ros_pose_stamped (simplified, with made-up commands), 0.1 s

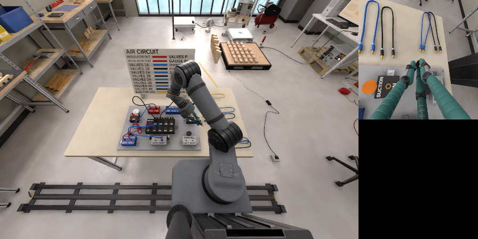R 458 21 102, -21 -61 -76, -60 -53 60, 15. Base. Head 0 57. Camera 10 169 841, 54 0 -84, 0 -100 0
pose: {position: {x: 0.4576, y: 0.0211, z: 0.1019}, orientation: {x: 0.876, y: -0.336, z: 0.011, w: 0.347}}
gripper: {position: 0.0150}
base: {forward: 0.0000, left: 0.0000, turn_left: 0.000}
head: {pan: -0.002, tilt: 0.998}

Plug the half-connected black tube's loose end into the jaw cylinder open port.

pose: {position: {x: 0.4571, y: 0.0211, z: 0.1405}, orientation: {x: 0.875, y: -0.336, z: 0.010, w: 0.349}}
gripper: {position: 0.0004}
base: {forward: 0.0000, left: 0.0002, turn_left: 0.000}
